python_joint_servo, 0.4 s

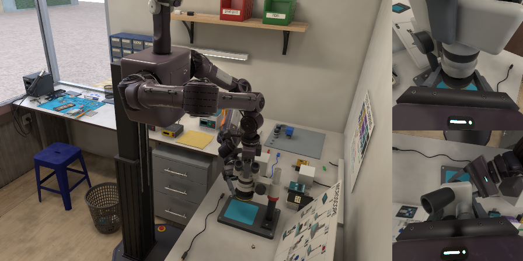R joints 105 21 -112 102 -71 9 158, 456 -58 224, 2 0 -100, -20 98 0, 62. L joints 57 36 -117 104 28 -22 -122, 454 -57 118, 59 -69 -41, -76 -64 -1, 75. Torso joints 829. Base. Camera 649 -1051 904, -34 82 -46, 92 40 3
right.servo_j([1.824, 0.374, -1.948, 1.775, -1.238, 0.154, 2.757])
right.gripper.move(0.062)
left.servo_j([0.993, 0.633, -2.034, 1.816, 0.481, -0.389, -2.130])
left.gripper.move(0.075)
torso.move(0.829)
base.move(0.000, 0.000, 0.000)

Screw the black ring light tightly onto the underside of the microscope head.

right.servo_j([1.822, 0.376, -1.947, 1.775, -1.241, 0.155, 2.763])
right.gripper.move(0.052)
left.servo_j([0.994, 0.637, -2.034, 1.823, 0.482, -0.390, -2.132])
left.gripper.move(0.087)
